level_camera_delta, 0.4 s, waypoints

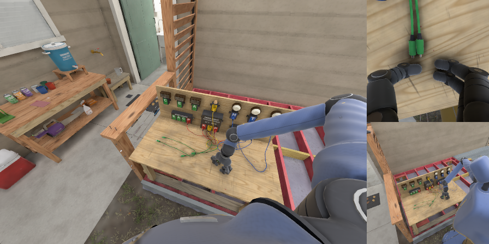R 268 908 398, -1 100 0, 71 0 -71, 25, tips 0 -25 158, 15 23 160, -15 23 160. Camera 912, 0 72 70, 100 0 0

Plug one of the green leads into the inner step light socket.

R506502506500500500499t500500501i500500500m500501500
